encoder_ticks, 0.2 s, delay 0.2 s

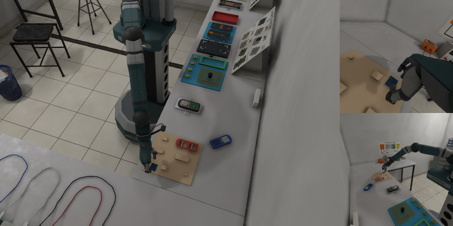R joints -31 75 53 11 28, 708 426 813, -4 31 -95, 99 16 1, 27, tips 16 18 107, 16 76 107, 6 43 74. Torso joints 661. Base. Camera 1134 678 1863, -56 -23 -80, -39 92 1
1694,2901,2656,2168,2366,27,16,18,107,16,76,107,6,43,74,661,0,0,2048

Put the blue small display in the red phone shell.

1692,2952,2615,2154,2366,27,16,17,106,16,76,107,6,44,74,661,0,0,2048
